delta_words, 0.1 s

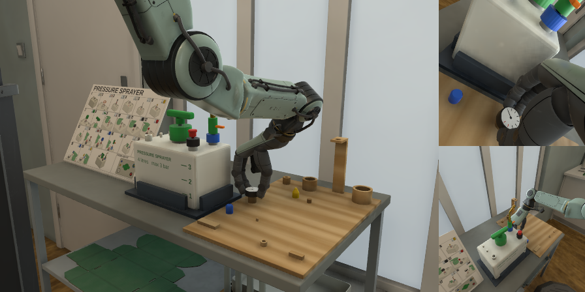R 82 341 906, 0 100 0, -69 0 73, 30, tips 20 31 148, 30 81 150, 8 80 149, -13 49 73. Base. Camera 385, 0 24 97, 100 1 0

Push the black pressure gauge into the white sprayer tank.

R up 7 close 15t501509498i499495499m500495499r500501497 B500500500
